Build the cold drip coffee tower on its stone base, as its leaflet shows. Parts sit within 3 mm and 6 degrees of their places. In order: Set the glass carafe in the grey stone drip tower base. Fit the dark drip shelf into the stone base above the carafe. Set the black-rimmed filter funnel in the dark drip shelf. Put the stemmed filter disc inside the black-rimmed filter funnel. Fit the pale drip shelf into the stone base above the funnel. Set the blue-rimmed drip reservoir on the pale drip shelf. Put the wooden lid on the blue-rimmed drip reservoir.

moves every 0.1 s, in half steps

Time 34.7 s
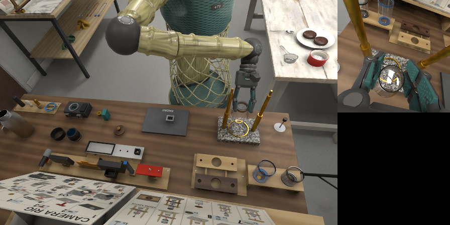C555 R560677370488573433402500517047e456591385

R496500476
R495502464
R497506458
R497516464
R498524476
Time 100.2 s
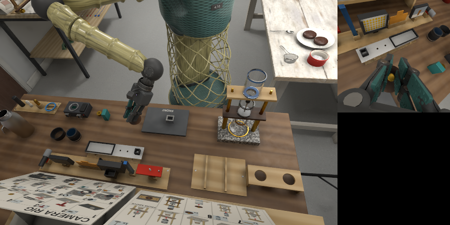C555 R443674367448576461439500579014e373588445

R578434496500480500500
R574434498500478498500
R578432502500476498500
R581428505500476500500
R583426507500476500500
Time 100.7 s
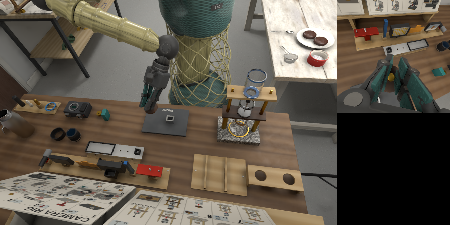C555 R465655367458576451424500564014e381574438

R581428507500476500500
R577428512500474500500
R579430514500470500500
R582432515500470500500
R584434515500468500500
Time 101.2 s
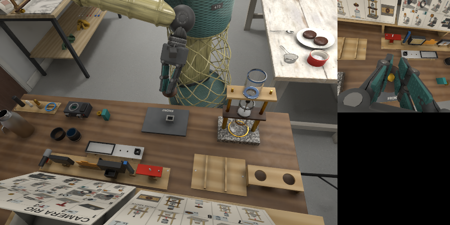C555 R485638370471576442411499545014e390560434

R586436515500466498500e530462494
R588438515500466498500e527464492
R590442515500466500500
R593448514500464500500
R597452512500464498500
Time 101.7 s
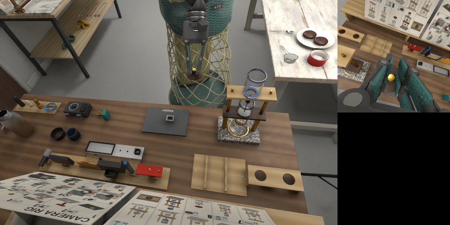C555 R509621374490576436401499514014e400548431

R599454508500464498500
R601458506500464498500
R603462504500466498500
R600466500500468498500e550478476
R594472496500470500500e548484474
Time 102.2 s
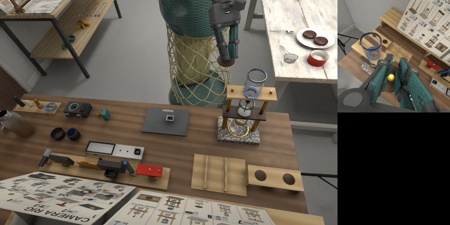C555 R540610376513577437402499479014e414537426

R582478493500474500500
R565484491500480498500
R545490490500486498500
R527496490500492498500
R511498493
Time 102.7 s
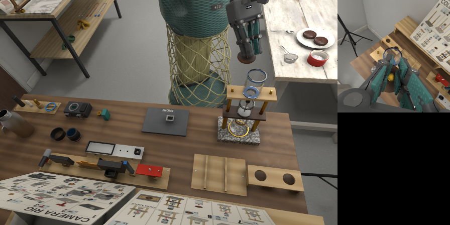C555 R553607373522577439406499466014e424534421

R504500498
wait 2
R500500500
hold
R498500500
hold
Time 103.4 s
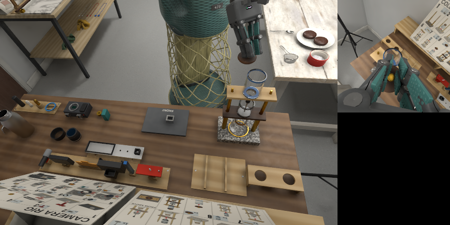C555 R553607373522577439406500466014e424535421

hold
R500500502
hold
hold
R507500485
R513500469
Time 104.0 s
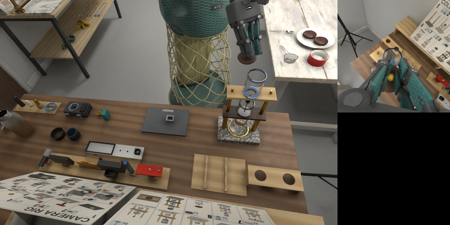C555 R554607372522576439406500466014e424535421

R520502456
R522502450
R520504452
R517510458
R510516475
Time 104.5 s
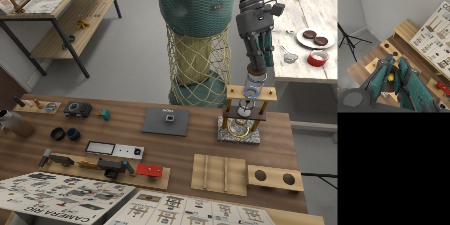C555 R559609360522577440406499466014e431536416

R503518494
R500518502
R500516502
R502510502
hold
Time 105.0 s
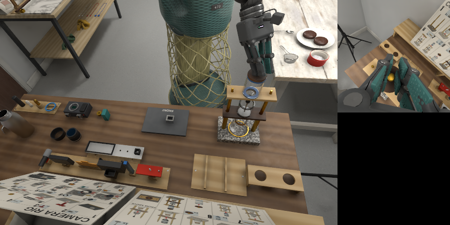C555 R559613359522576439406500466014e431537415

hold
R500502500500500498500
hold
hold
R502502500500500500520
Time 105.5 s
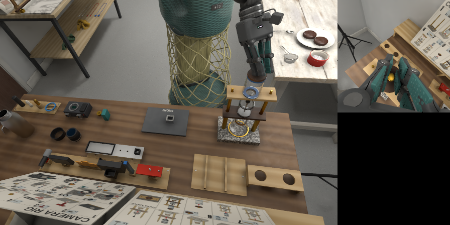C555 R559613359522576439406500466014e431537415

hold
hold
hold
hold
hold
R497492506
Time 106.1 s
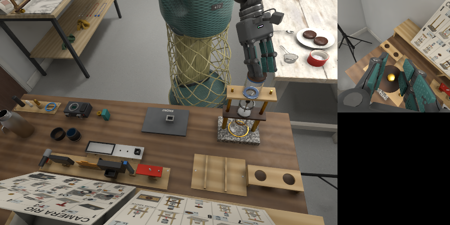C555 R559613359522576439406500466034e431537415

R493478517500500500509
R491456531
R488442543500500500530e476484526
R486434545
R483434542500500502525
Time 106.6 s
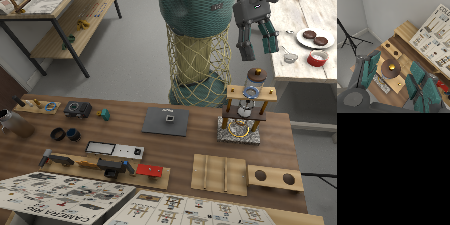C555 R557603366523576439406500466064e425534421

R487440537
R491450531
R496464520
R497478512
R498490504
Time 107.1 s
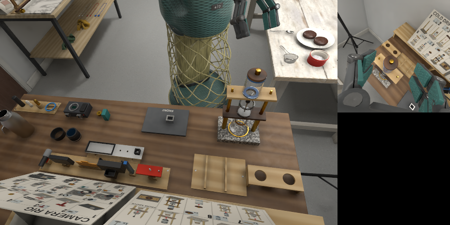C555 R554589375522576439406500466080e422529427

R500496502
hold
R500500500
hold
hold
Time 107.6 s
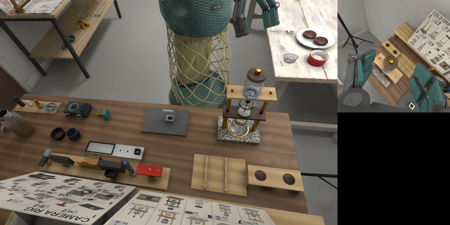C555 R553588375522576439406500466080e422529427

hold
hold
hold
hold
hold
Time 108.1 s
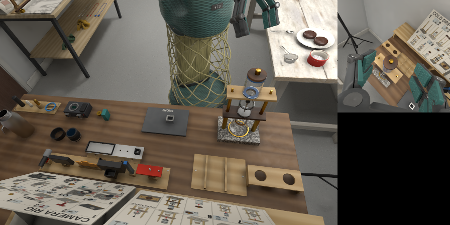C555 R553588375522576439406500466080e422529427

done
